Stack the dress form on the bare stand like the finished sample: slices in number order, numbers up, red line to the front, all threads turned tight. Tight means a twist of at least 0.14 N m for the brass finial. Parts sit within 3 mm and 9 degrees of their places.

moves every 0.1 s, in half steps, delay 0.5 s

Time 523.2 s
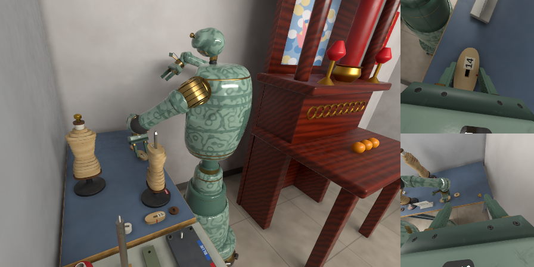C525 R440567602434564461449500586076e541554646 L422667515530589466425500434050e433597469

L499444521500462498500
L499444523500462498500
L499446523500462498500
L499446523500462500500
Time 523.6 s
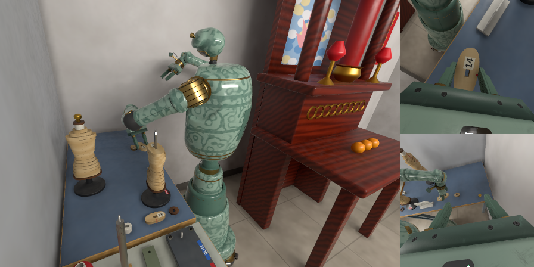C525 R440567602434564461449500586076e541554646 L422653518536589474442500418050e428590466

L497446523500462500500
L497446523500464498500
L497448523500464498500
L498446525500464500500
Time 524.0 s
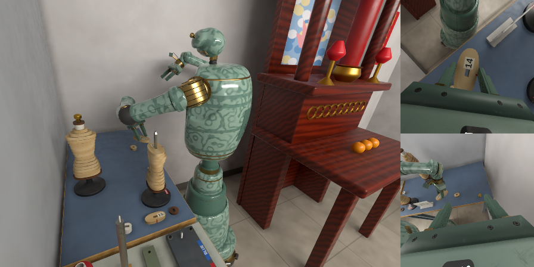C525 R440567602434564461449500586076e541554646 L422640523543589486468500405050e424583463

L497446523500464500500
L497446521500462500500
L497448521500462500500
L497446523500464500500
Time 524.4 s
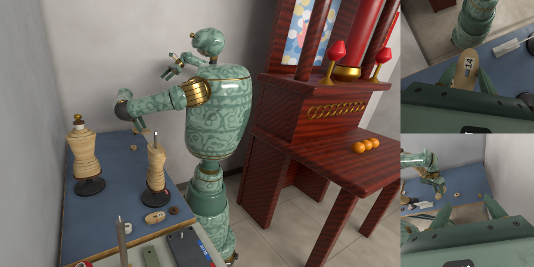C525 R440567602434564461449500586076e541554646 L421629528546589498496500400050e421577461

L495446524500464500500
L495446524500462498500
L497446521500462498500
L495444522500464500500
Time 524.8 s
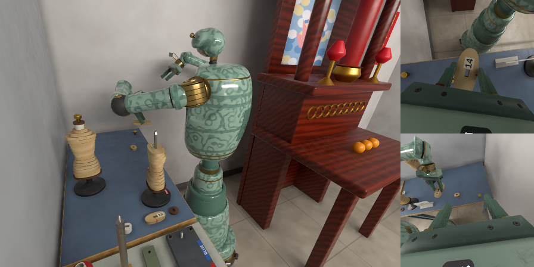C525 R440567602434564461449500586076e541554646 L421617533544589511524500403050e419571459

L495444522500464500500
L495444522500462500500
L494444520500462500500
L494446520500464500500
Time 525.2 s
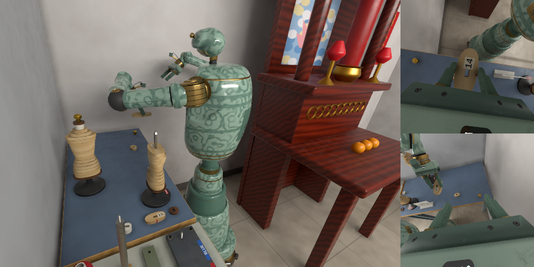C525 R440567602434564461449500586076e541554646 L420606538539589522550499414050e418564457

L494446520500464500500
L494444520500464500500
L494446518502464500500
L495456515502470501500e502456501
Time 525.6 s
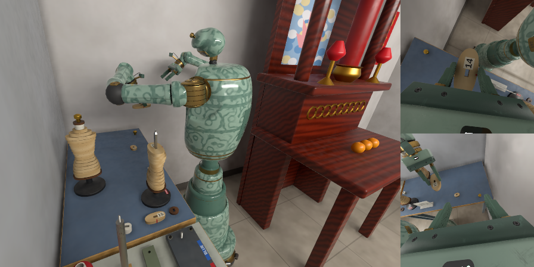C525 R440567602434564461449500586076e541554646 L418594543531589533573500431050e417557456

L496466511500478500500e503466503
L499482506500490500500
L500494502
L502498500500500500500
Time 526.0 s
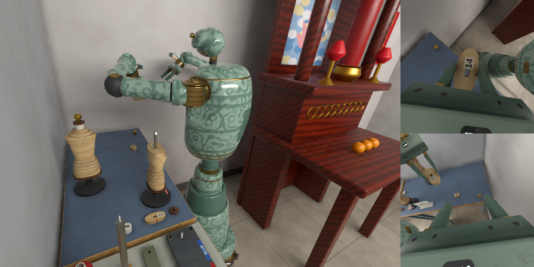C525 R440567602434564461449500586076e541554646 L417582548521589540589499454050e417548456

hold
L501500498
hold
B499501505
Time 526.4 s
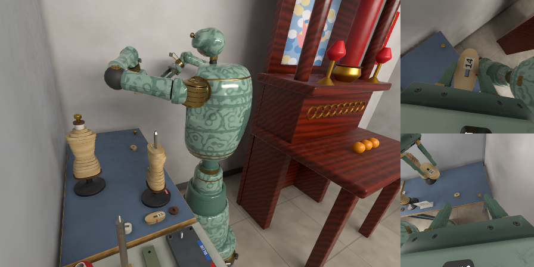C525 R440567602434564461449500586076e541554646 L416576550515589543594500466050e418544457

L500498500 B497503514
B494504525
B492506535
B490508545
B488509553
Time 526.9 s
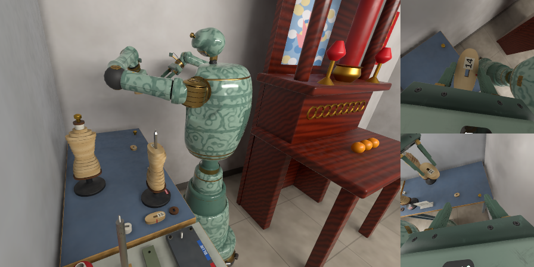C525 R439567602434564461449500586076e540554646 L416576549515589543594500467050e418544456

B486510560
B485512567
B483513574
B482513577
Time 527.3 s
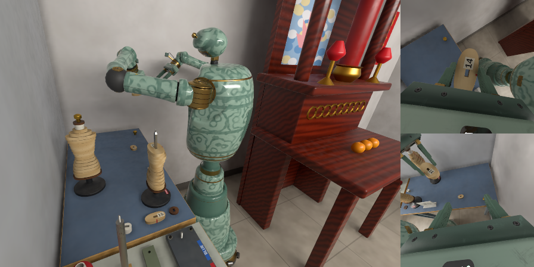C525 R433567589439564454440500580076e529554643 L415576534511589544597500477050e426543442

B482513578
B481513580
B481513580
B482513578
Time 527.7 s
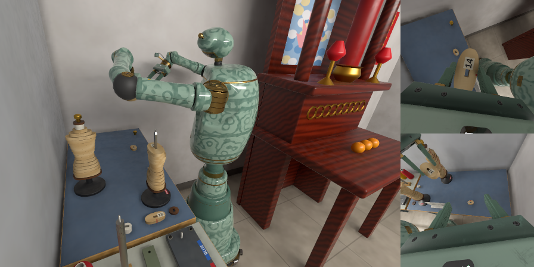C525 R423567562449564443426500567076e506554634 L416576505502589545600500496050e446543416

B483513575
B484512570
B485511565
B487510556
